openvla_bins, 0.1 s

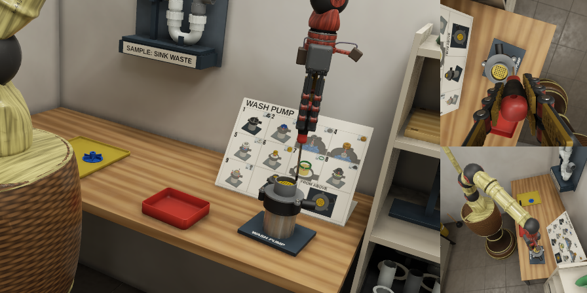R 204 -64 1126, -11 93 36, -16 34 -93, 30. Base. Camera 666, 11 -93 -36

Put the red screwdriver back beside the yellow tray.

111 126 136 127 137 131 41 128 128 128
